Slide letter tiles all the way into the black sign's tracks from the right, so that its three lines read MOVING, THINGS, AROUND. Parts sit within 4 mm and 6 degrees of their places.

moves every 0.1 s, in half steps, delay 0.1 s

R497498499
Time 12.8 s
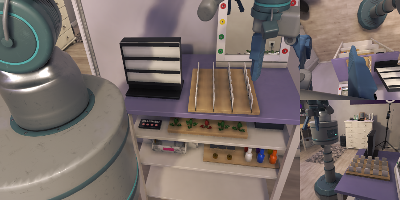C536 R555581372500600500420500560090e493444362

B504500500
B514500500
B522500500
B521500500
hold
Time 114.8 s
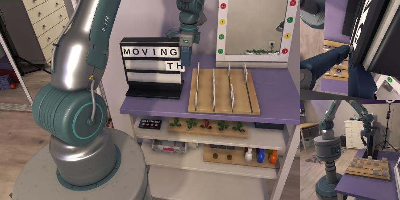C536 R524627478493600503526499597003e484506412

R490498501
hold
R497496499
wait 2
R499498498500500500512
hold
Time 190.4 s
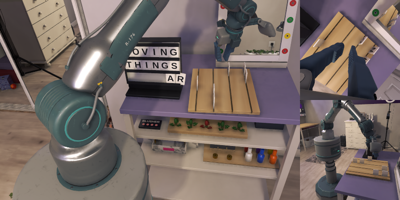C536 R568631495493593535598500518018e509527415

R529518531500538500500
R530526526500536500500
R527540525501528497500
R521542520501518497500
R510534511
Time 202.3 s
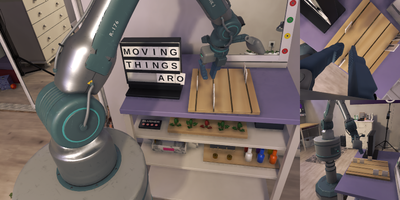C536 R548634465493593535598500518018e498507400

R512510484497536499500
R510516486500534500500
R512524486500530500500
R509530489500522500500
R504528492
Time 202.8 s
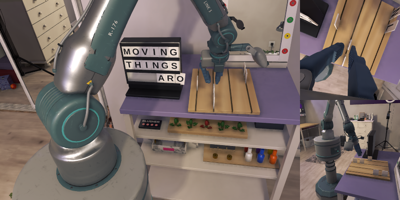C536 R552638461505594535599500486018e498506399

R501520496
hold
hold
hold
hold
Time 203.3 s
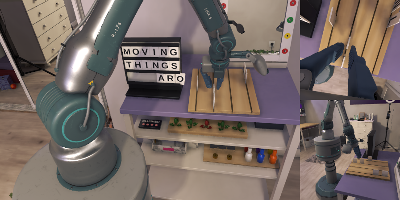C536 R553643460506593535598500482018e500508400

hold
R496498501
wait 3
R497508499
R496520499
R496530499
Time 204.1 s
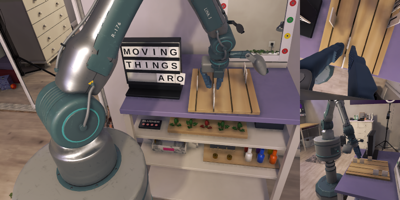C536 R553644460506593535598500482018e501509401

R494534500
R494534500
R494528500
R494516500
R494508500
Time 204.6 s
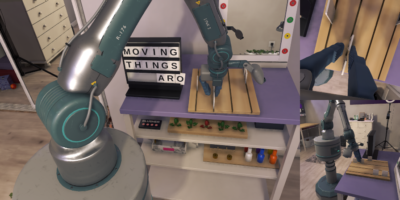C536 R552653460506594535598500482018e504514404

hold
hold
hold
R497498499501500497482
hold
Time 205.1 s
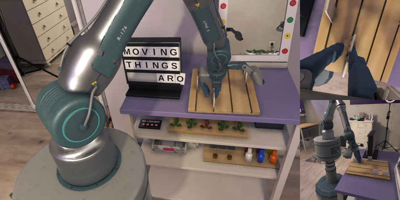C536 R551654461506593535598500482018e505514405

R498498501500500500500
hold
hold
hold
hold
